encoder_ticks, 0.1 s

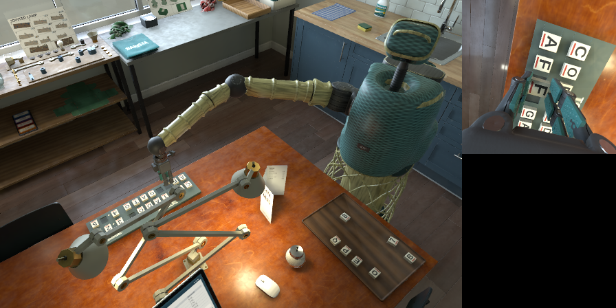R joints 104 53 53 55 -68 -75 8, 866 -680 75, -1 0 -100, 20 98 0, 35. Torso joints 572. Base. Camera 1390 314 1301, -50 -50 -71, -68 73 -3
3234,2646,2649,2673,1280,1194,2139,35,572,0,0,2048

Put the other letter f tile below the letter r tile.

3223,2642,2646,2665,1281,1208,2132,21,572,0,0,2048
